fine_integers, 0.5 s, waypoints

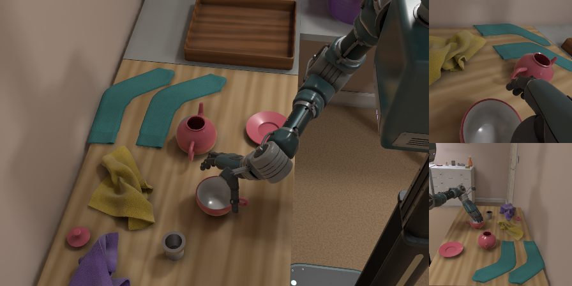R 394 -38 88, 23 18 -96, 61 -79 0, 96, tips 15 -29 113, 21 121 115, 4 122 116, -13 122 112, -28 118 91. Base. Camera 314 675 1135, 8 -63 -77, -99 -13 0
39352,-3781,8807,-28553,-9669,-4272,9600,1500,-2932,11325,2091,12071,11473,387,12163,11591,-1255,12192,11153,-2847,11816,9125,0,0,0

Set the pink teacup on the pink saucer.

39641,-3726,4286,-28479,-9744,-4342,9600,1505,-1768,11908,2109,11373,11797,389,11735,11773,-1262,12147,11167,-2886,11847,9156,-1,-17,0
